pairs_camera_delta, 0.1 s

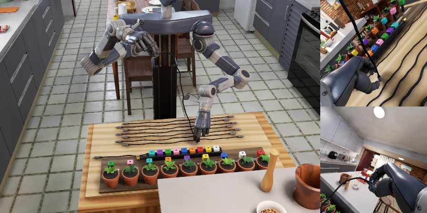R -22 -215 1326, 60 80 0, 29 -22 -93, 7, tips 15 36 124, 23 58 125, 6 58 125, -10 43 56, -22 42 50. L 191 153 1653, -3 84 54, 24 -52 82, 26, tips 15 -26 124, 24 -67 125, 6 -67 125, -10 -40 66, -22 -39 59. Base. Camera 1125, -2 -83 -56

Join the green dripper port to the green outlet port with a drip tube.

R: position x=+0 y=+0 z=+0 grip=-7 thumb thumb_x=+2 thumb_y=+17 thumb_z=-7 index index_x=-1 index_y=-8 index_z=-2 middle middle_x=+0 middle_y=-7 middle_z=-3 ring ring_x=+0 ring_y=+0 ring_z=+0 little little_x=+1 little_y=-1 little_z=+0 | L: position x=-10 y=+1 z=+4 grip=-5 thumb thumb_x=+0 thumb_y=-2 thumb_z=+0 index index_x=+0 index_y=+1 index_z=+0 middle middle_x=+0 middle_y=+2 middle_z=+0 ring ring_x=+0 ring_y=+0 ring_z=+1 little little_x=+1 little_y=+0 little_z=+0
